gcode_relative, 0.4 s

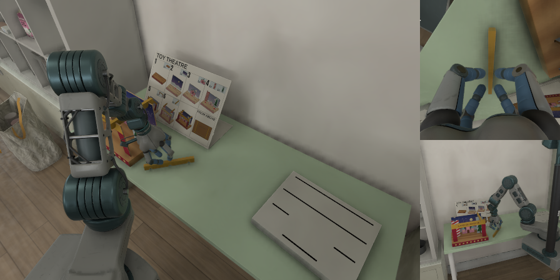R 560 103 66, 17 -26 -95, 96 -18 22, 34, tips 0 -27 157, 27 0 157, 0 27 157, -27 0 157. Base. Camera 6 -286 809, 67 23 -71, 33 -94 0

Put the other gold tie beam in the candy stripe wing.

G91 G1 X6.8 Y-8.4 Z-24.5 A0.1 B-0.4 C-0.9 S33.8
